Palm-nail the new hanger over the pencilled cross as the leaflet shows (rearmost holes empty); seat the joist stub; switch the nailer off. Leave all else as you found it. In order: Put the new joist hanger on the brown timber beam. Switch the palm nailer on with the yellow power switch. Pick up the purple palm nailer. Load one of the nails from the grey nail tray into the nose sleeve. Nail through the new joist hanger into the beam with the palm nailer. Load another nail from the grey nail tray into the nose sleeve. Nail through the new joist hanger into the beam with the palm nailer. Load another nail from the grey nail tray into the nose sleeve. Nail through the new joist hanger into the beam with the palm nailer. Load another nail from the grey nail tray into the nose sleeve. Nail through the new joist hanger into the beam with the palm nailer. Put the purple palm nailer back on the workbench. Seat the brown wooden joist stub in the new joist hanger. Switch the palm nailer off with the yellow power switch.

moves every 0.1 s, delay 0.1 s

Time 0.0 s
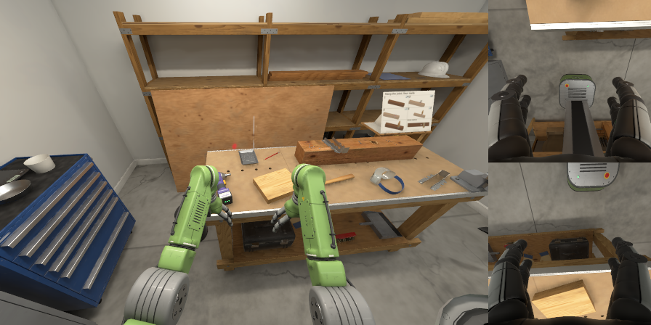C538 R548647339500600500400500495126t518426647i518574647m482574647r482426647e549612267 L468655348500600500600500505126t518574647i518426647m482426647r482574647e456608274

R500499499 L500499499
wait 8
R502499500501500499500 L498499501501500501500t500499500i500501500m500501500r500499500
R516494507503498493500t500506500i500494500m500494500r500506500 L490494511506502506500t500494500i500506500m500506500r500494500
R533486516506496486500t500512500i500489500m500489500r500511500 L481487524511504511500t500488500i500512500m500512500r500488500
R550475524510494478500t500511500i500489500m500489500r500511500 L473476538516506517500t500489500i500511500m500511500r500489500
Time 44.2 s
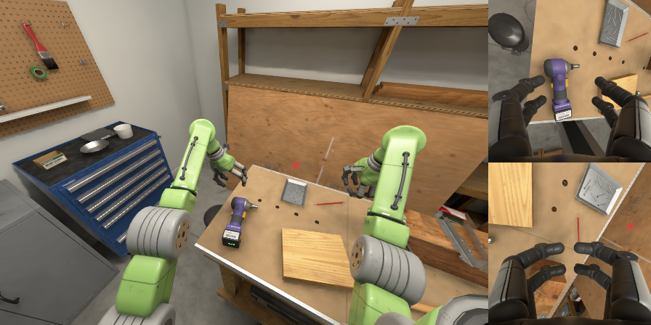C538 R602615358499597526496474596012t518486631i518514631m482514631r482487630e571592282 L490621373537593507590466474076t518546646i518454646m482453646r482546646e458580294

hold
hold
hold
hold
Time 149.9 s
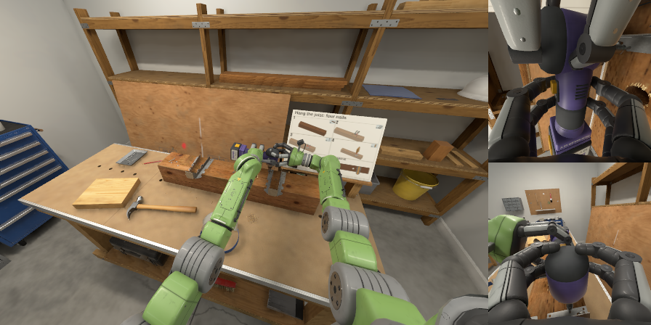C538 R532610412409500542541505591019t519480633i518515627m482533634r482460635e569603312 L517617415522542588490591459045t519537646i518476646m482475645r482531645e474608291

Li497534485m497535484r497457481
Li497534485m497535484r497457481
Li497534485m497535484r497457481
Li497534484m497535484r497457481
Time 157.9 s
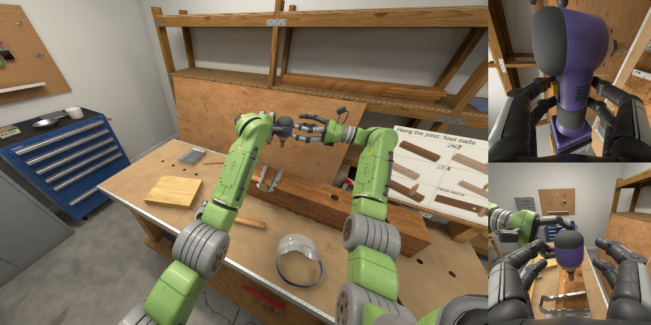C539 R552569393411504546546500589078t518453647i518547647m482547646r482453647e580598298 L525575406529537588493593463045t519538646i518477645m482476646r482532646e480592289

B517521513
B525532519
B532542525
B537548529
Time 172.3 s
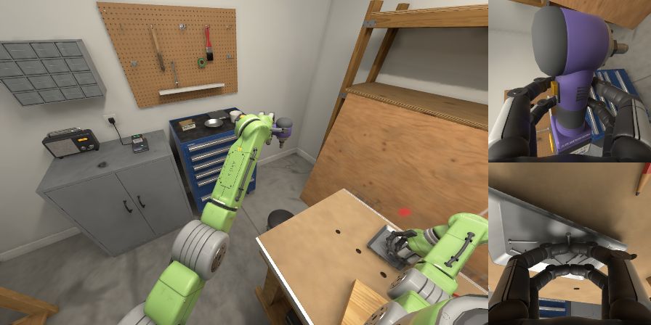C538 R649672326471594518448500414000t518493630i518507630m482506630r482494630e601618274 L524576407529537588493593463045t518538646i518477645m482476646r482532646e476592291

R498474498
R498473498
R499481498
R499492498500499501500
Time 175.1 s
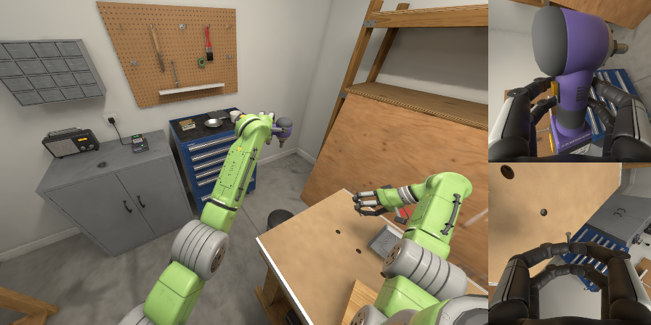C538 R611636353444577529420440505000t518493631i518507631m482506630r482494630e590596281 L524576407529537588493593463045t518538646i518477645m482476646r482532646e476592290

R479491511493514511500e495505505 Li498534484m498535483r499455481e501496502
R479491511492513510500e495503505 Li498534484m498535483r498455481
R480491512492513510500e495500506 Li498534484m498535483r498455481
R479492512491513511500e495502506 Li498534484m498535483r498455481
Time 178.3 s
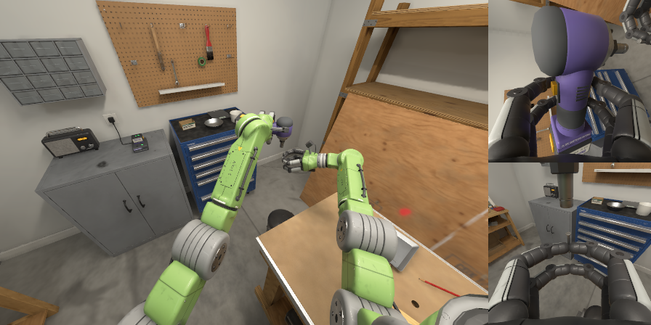C538 R544614399416532544546498589000t518493631i518507631m482506630r482494630e570592298 L525575406529537588493593463045t519538646i518477645m482476646r482532646e477592290

Li498534484m498535483r498455480
Li498534484m498535483r498455480
Li498534484m498535483r498455480
Li498534484m498535483r498455480
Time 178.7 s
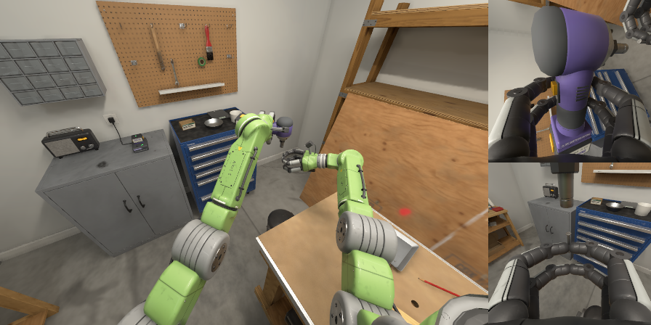C538 R544614399417532545547497588000t518493631i518507631m482506631r482494631e569592297 L524575406529537588493593463045t519538646i518477645m482476646r482532646e477592291

R499498496 Li498534484m498535483r498455480
Li498533484m498535483r498455480
Re502525505 Li498533484m498535483r498455480
Li498534484m498535483r498455480
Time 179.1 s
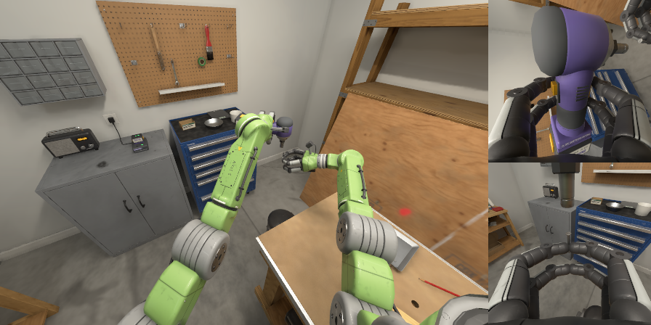C538 R544614399417532545547497588000t518493631i518507631m482506631r482494631e570592297 L524575406529537588493593463045t519538646i518477645m482476646r482532646e477592291

Li498534484m498535483r498455480
Li498534484m498535483r498455480 B497498499
Li498533484m498535483r498455480 B489494494
Li498533484m498535483r498455480 B477488488
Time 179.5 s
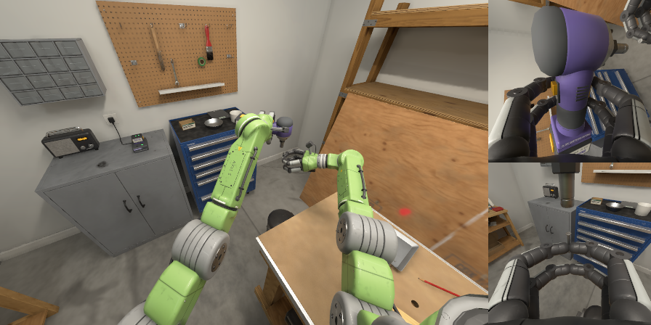C538 R544614399417532545547497588000t518493631i518507631m482506631r482494631e570592297 L524575406529537588493593463045t519538646i518477645m482476646r482532646e477592290

Li498534484m498535483r498455480 B466482482
Li498534484m498535483r498455480 B456477477
Li498533484m498535483r498455480 B448473473
Li498533484m498535483r498455480 B444471471
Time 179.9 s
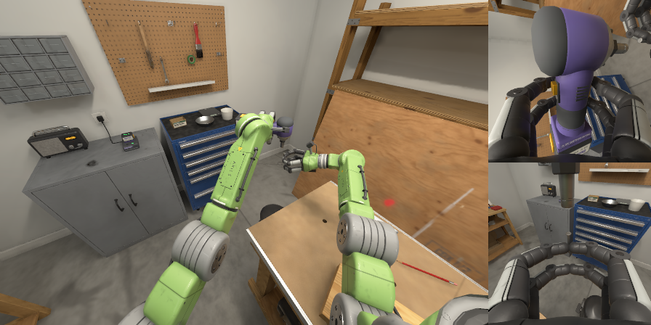C539 R545614397417532545547497588000t518493631i518507631m482506631r482494631e571592294 L525575405529537588493593463045t519538646i518477645m482476646r482532646e478592288

Li498533484m498535483r498455480 B443470471
Li498533484m498535483r498455480 B445472472
Li498534484m498535483r498455480 B450474474
Li498533484m498535483r498455480 B458478478
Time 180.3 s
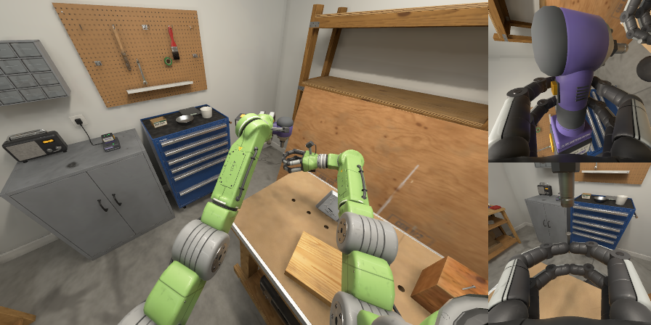C538 R544614399416531545547497588000t518493631i518507631m482506631r482494631e568592298 L524575406529537588492593464045t519538646i518477645m482476646r482532646e476592291

Li498533484m498535483r498455480 B467483483
Li498533484m498535483r498455480 B478488488
Li498533484m498535483r498455480 B490494494
Li498533484m498535483r498455480 B494495496
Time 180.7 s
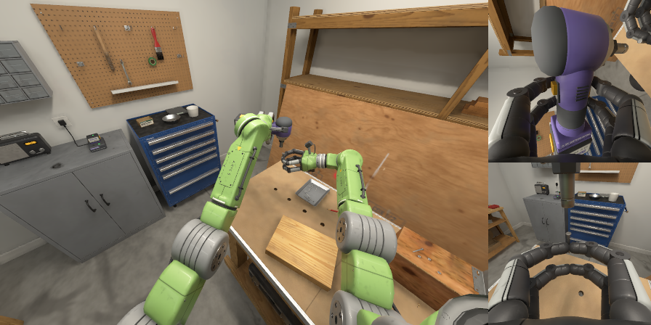C538 R543613400416531545547497588000t518493631i518507631m482506631r482494631e568592299 L524575407529537588492593464045t519538646i518477645m482476646r482532646e475592293

Li498533484m498535483r498455480 B487489492
Li498534484m498535483r498455480 B476480485
Li498533484m498535483r498455480 B466472479
Li498533484m498535483r498455480 B458465474
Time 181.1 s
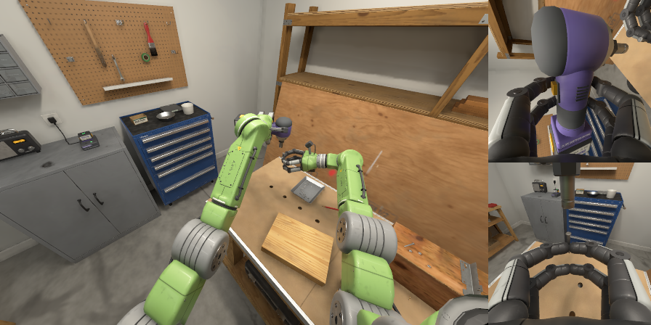C539 R545615398417533545547498588000t518493631i518507631m482506631r482494631e573592293 L525577406529538588493592462045t519538646i518477645m482476646r482532646e480591287

Li498533484m498535483r498455480 B453460471
Li498533484m498535483r498455480 B450459469
Li498533484m498535483r498455480 B451460470
Li498533484m498535483r498455480 B455463472
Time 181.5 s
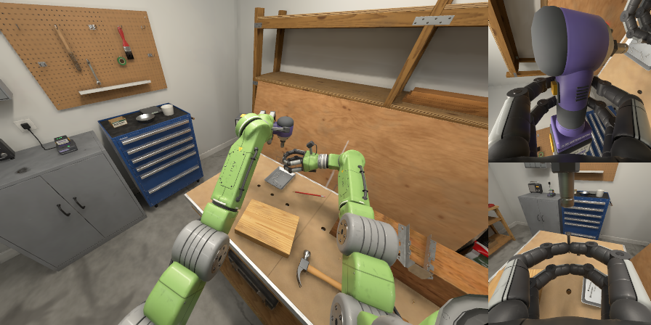C538 R545613398417531545547497588000t518493631i518507631m482506631r482494631e572592294 L525574406529537588492593464045t519538646i518477645m482476646r482532646e480592289

Li498533484m498535483r498455480 B460467475
Li498533484m498535483r498455480 B467473480
Li498533484m498535483r498455480 B477480485
Li498533484m498535483r498455480 B487489491
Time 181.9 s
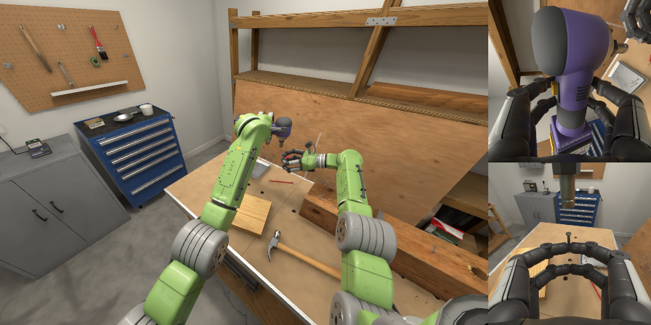C538 R543614399416532545547497588000t518493631i518507631m482506631r482494631e568592298 L524575407529537588492593463045t519538646i518477645m482476646r482532646e476592291

Li498533484m498535483r498455480 B494494496
Li498533484m498535483r498455480 B493490495
Li498533484m498535483r498455480 B485481489
R503497495500500500500 Li498533484m498535483r498455480 B476470482
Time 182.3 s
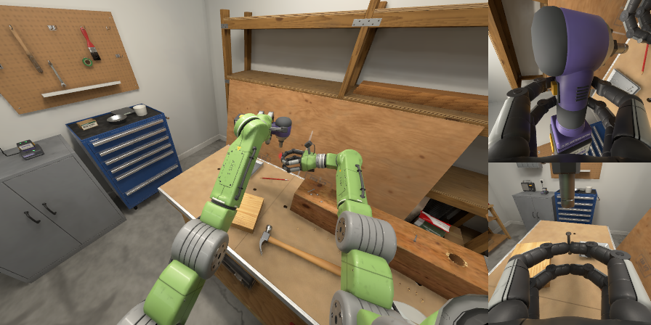C538 R544614399417532545547497588000t518493631i518507631m482506631r482494631e570592298 L524576407529537588493593463045t519538646i518477645m482476646r482532646e477592291

Li498533484m498535483r498455480 B468461476
Li498533484m498535483r498455480 B462454472
Li498533484m498535483r498455480 B459451470
Li498533484m497535483r498455480 B459451470
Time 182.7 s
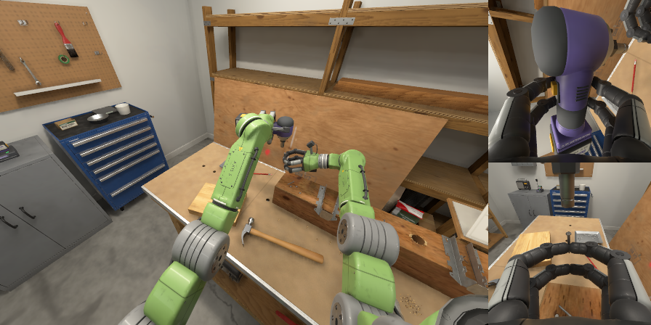C539 R545613397417532545547497588000t518493631i518507631m482506631r482494631e571592295 L525575405529537588493593463045t519538646i518477645m482476646r482532646e478592289

Li497533484m497535483r498455480 B461453472
Li497533484m497535483r498455480 B465457474
Li497533484m497535483r498455480 B471464478
Li497533484m497535483r498455480 B477472483
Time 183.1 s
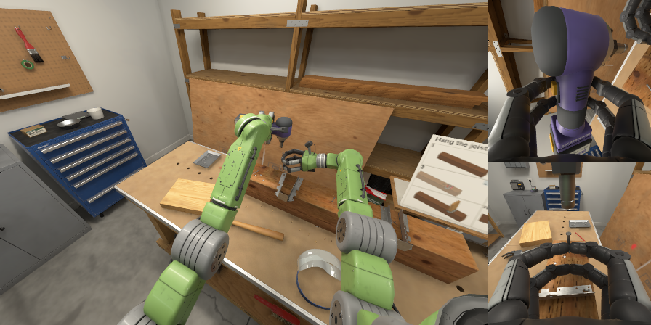C538 R543614399416532545546498589000t518493631i518507631m482506631r482494631e568592298 L523575407529537588492593463045t519538646i518477645m482476646r482532646e475592291

Li497533484m497535483r498455480 B485482489
Li497533484m497535483r498455480 B493491495
Li497533484m497535483r498455480 B496493496
R494500501 Li497533484m497535483r498455480 B493486493
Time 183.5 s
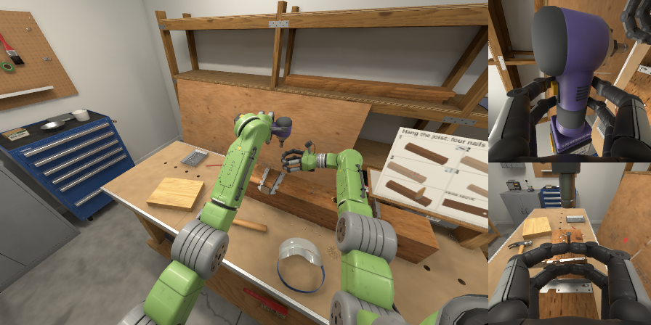C538 R543613400416532545547497588000t518493631i518507631m482506631r482494631e567592299 L523575407529537588492593464045t519538646i518477645m482476646r482532646e474592292

Li497533484m497535483r497455480 B487475487
Li497533484m497535483r497455480 B482464482
Li497533484m497535483r497455480 B477455478
Li497533484m497535483r497455480 B473449475
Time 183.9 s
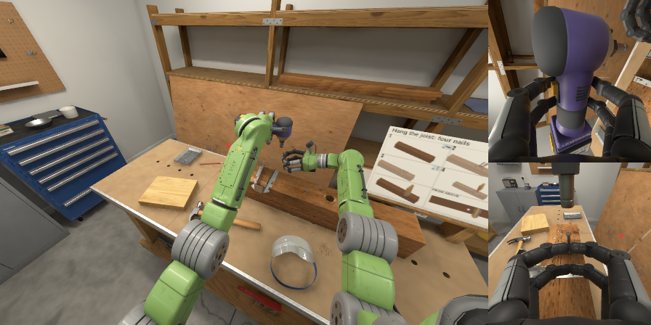C539 R546614398417533545547498588000t518493631i518507631m482506631r482494631e577592293 L525576406529537588493593463045t519538646i518477645m482476646r482532646e484591287

Li497533484m497535483r497455480 B471447473
Li497533484m497535483r497455480 B472447473
Li497533484m497535483r497455480 B473449475
Li497533484m497535483r497455480 B475453477
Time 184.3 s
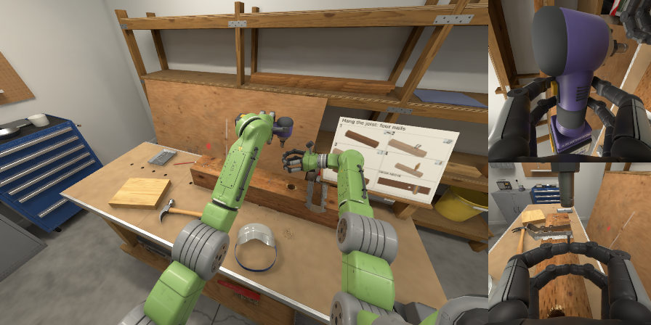C538 R544614399416532545547498588000t518493631i518507631m482506631r482494631e568592298 L524575406529537588492593464045t519538646i518477645m482476646r482532646e475592291

Li497533484m497535483r497455480 B479460480
Li497533484m497535483r497455480 B484468484
Li497533484m497535483r497455480 B489478489
Li497533484m497535483r497455480 B494489494
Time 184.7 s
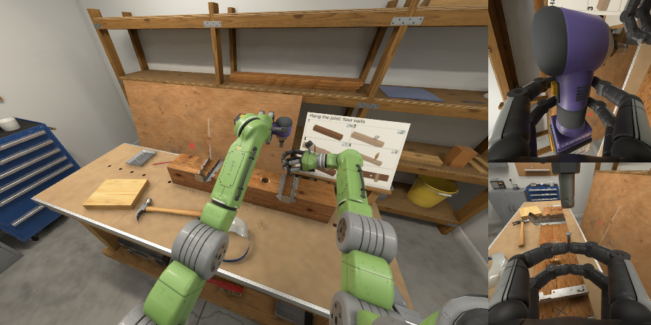C538 R543614399416532545546498589000t518493631i518507631m482506631r482494631e568592298 L524575407529537588492593464045t519538646i518477645m482476646r482532646e475592291

Li497533484m497535483r497455480
Li497533484m497535483r497455480
Li497533484m497535483r497455480
Li497533484m497535483r497455480
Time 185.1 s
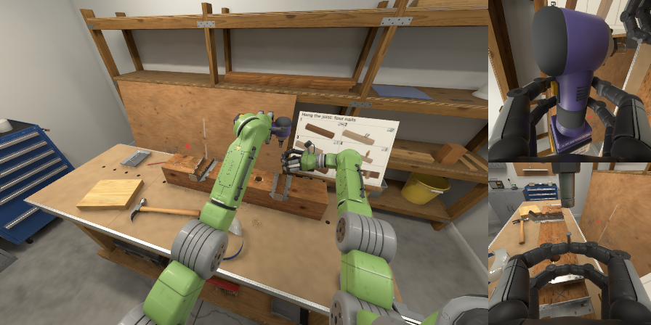C538 R543614399417532545546498589000t518493631i518507631m482506631r482494631e569592298 L523575407529537588493593463045t519538646i518477645m482476646r482532646e476592291

Li497533484m497535483r497455480
Li497533484m497535483r497455480
Li497533484m497535483r497455480
Li497533484m497535483r497455480
